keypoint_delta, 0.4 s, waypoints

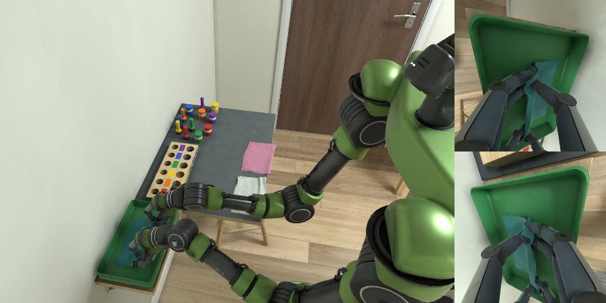R -255 1000 697, -42 90 8, 89 43 -17, 0, tips 0 -8 145, 12 3 147, -12 2 147. L -283 1000 558, -42 90 8, -89 -43 18, 0, tips 0 5 145, 12 -4 148, -12 -4 146. Base. Camera 1045, 0 69 72, 100 0 0

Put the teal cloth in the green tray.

R502502501500499499500499499t500528483i500478487m500478487 L504502498496498501504502499t500473482i500525485m500522488 B500501500
